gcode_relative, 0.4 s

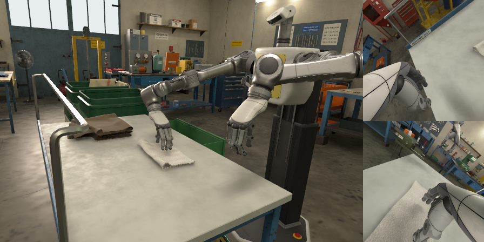R 701 57 852, 0 2 -100, -17 99 2, 82, tips 11 2 134, 25 100 136, 7 100 135, -11 100 132. L 575 468 984, -25 -6 -97, -94 -24 25, 30, tips 15 -28 135, 24 -73 135, 7 -73 135, -11 -74 131. Base. Camera 993 1029 1236, -35 -90 -26, -94 35 4

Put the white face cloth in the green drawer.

T1 G91 G1 X-0.5 Y0.8 Z-17.0 A0.0 B0.1 C0.1 S81.6
T2 G91 G1 X-0.4 Y-0.4 Z-0.4 A0.0 B0.0 C0.0 S29.4
